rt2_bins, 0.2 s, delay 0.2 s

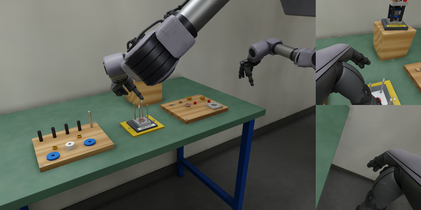R 612 -204 945, 4 -22 -97, 99 -12 7, 96, tips 15 -12 123, 26 105 124, 5 106 125, -16 106 122, -40 102 103. L 453 456 1006, 15 -52 -84, -94 -33 4, 92, tips 15 7 124, 25 -99 127, 5 -100 126, -11 -40 66, -27 -38 59. Base. Camera -494 620 1365, 88 -25 -40, -28 -96 -3

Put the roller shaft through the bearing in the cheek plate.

0 128 128 128 128 128 128 0 128 128 128 128 128 128 128 128 128 128 128 128 128 128 128 132 163 126 156 130 119 91 128 123 128 128 133 128 128 133 128 128 128 128 128 128 128 128 128 128
